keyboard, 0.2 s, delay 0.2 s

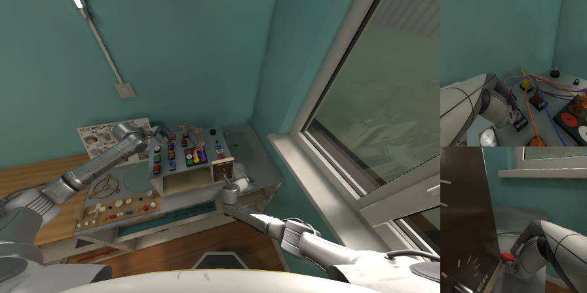R 105 861 459, -20 83 52, 94 0 35, 11, tips 16 32 133, 17 70 135, 7 47 80, -11 43 71. L -282 592 552, 45 89 4, 0 4 -100, 0, tips 17 -41 134, 18 -62 135, 7 -49 67, -11 -47 60. Base. Head 0 49. Camera 1636, 0 75 66, 100 0 0

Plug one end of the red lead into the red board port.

-
